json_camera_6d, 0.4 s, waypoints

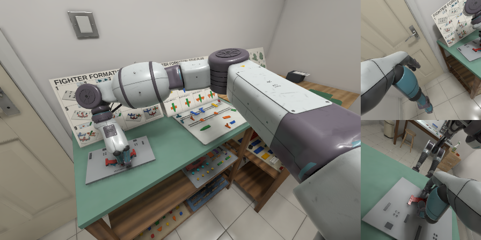R -214 150 532, 0 76 65, 49 57 -67, 2, tips 24 42 133, 27 73 135, 9 56 79. L -489 153 140, 0 81 58, 55 49 -68, 119, tips 22 14 152, 30 -130 154, 6 -130 154. Base. Head -34 36. Camera 449, 0 -81 -58
{"right": {"position": [-0.214, 0.150, 0.532], "rotation": [0.874, -0.312, 0.373, 0.486, 0.567, -0.665], "gripper": 0.002, "thumb": [0.024, 0.042, 0.133], "index": [0.027, 0.073, 0.135], "middle": [0.009, 0.056, 0.079]}, "left": {"position": [-0.489, 0.153, 0.140], "rotation": [0.832, -0.324, 0.450, 0.554, 0.485, -0.676], "gripper": 0.119, "thumb": [0.022, 0.014, 0.152], "index": [0.030, -0.130, 0.154], "middle": [0.006, -0.130, 0.154]}, "base": [0.000, 0.000, 0.000], "head": [-0.587, 0.623]}

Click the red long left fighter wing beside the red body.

{"right": {"position": [-0.215, 0.152, 0.533], "rotation": [0.874, -0.312, 0.373, 0.486, 0.566, -0.666], "gripper": 0.000, "thumb": [0.025, 0.047, 0.131], "index": [0.027, 0.069, 0.133], "middle": [0.009, 0.056, 0.078]}, "left": {"position": [-0.490, 0.153, 0.140], "rotation": [0.832, -0.324, 0.449, 0.554, 0.485, -0.677], "gripper": 0.119, "thumb": [0.022, 0.014, 0.152], "index": [0.030, -0.130, 0.154], "middle": [0.006, -0.130, 0.154]}, "base": [0.000, 0.000, 0.000], "head": [-0.585, 0.624]}
